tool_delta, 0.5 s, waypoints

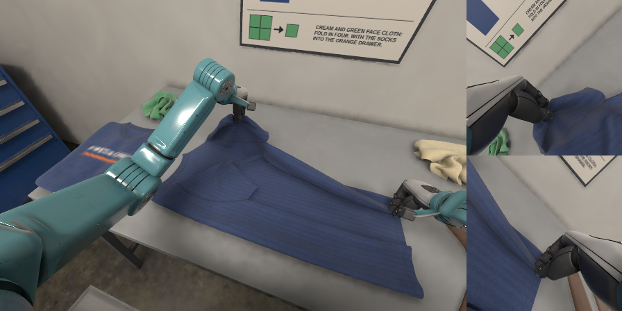R 427 472 266, 3 100 8, 34 -9 93, 0, tips 13 37 125, 22 49 125, 2 51 126. L 19 369 528, 5 99 14, -34 14 -93, 0, tips 15 -39 125, 22 -52 126, 5 -49 125. Base. Head 20 46. Camera 1332, 0 72 70, 100 0 0

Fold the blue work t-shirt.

R500535504500500500500t508543476i496473485m503486491 L500500500t506458476i496529484m500513492 B467500500 E501500
